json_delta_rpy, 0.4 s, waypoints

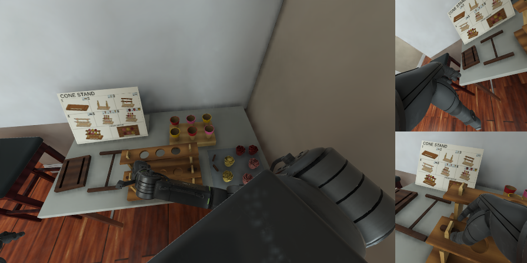R 482 37 159, 31 47 -83, 87 -49 5, 15, tips 11 18 105, 13 56 105, 5 37 62, -9 34 55, -18 33 50. L 377 350 262, 0 0 -100, -100 0 0, 81, tips 13 10 103, 18 -89 104, 3 -89 105, -11 -90 102, -24 -88 86. Base. Head -34 52. Camera 115 -40 775, 51 -35 -78, -57 -82 0

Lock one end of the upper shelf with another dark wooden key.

{"right": {"position": {"x": -10.3, "y": -55.0, "z": 57.2}, "rotation": {"roll": -1.2, "pitch": 1.2, "yaw": 15.5}, "grip": 0.10, "thumb": {"thumb_x": 1.5, "thumb_y": 4.7, "thumb_z": -0.7}, "index": {"index_x": -0.4, "index_y": -1.2, "index_z": -0.4}, "middle": {"middle_x": 0.0, "middle_y": -0.1, "middle_z": 0.6}, "ring": {"ring_x": 0.0, "ring_y": 0.0, "ring_z": 0.7}, "little": {"little_x": 1.1, "little_y": 0.0, "little_z": -0.4}}, "left": {"position": {"x": -0.2, "y": -0.5, "z": 0.3}, "rotation": {"roll": 0.0, "pitch": -0.1, "yaw": 0.0}}, "head": {"pan": 0.2, "tilt": 0.0}}
